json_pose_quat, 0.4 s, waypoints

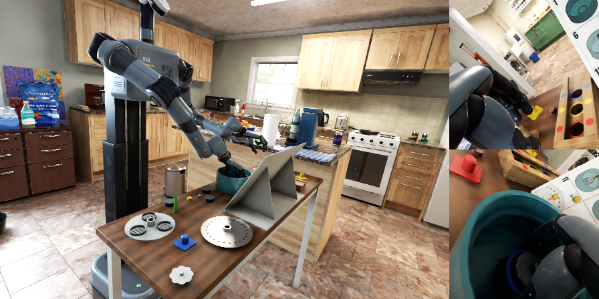R 463 198 31, 1 -1 -100, 69 72 0, 52, tips 17 11 124, 27 80 124, 6 80 124, -13 42 57. L 475 458 156, 37 21 -90, -85 -32 -42, 29, tips 17 -24 124, 26 -70 125, 6 -69 124, -13 -40 66. Camera 955 -721 451, -51 83 -24, 84 54 9
{"right": {"position": [0.463, 0.198, 0.031], "rotation": [0.007, 0.374, 0.927, -0.005], "gripper": 0.052, "thumb": [0.017, 0.011, 0.124], "index": [0.027, 0.080, 0.124], "middle": [0.006, 0.080, 0.124], "ring": [-0.013, 0.042, 0.057]}, "left": {"position": [0.475, 0.458, 0.156], "rotation": [0.196, -0.806, 0.551, -0.095], "gripper": 0.029, "thumb": [0.017, -0.024, 0.124], "index": [0.026, -0.070, 0.125], "middle": [0.006, -0.069, 0.124], "ring": [-0.013, -0.040, 0.066]}}

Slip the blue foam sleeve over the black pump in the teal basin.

{"right": {"position": [0.463, 0.198, 0.034], "rotation": [0.007, 0.375, 0.927, -0.005], "gripper": 0.058, "thumb": [0.016, 0.008, 0.124], "index": [0.027, 0.083, 0.125], "middle": [0.006, 0.083, 0.125]}, "left": {"gripper": 0.030, "thumb": [0.017, -0.023, 0.124], "ring": [-0.013, -0.040, 0.067]}}
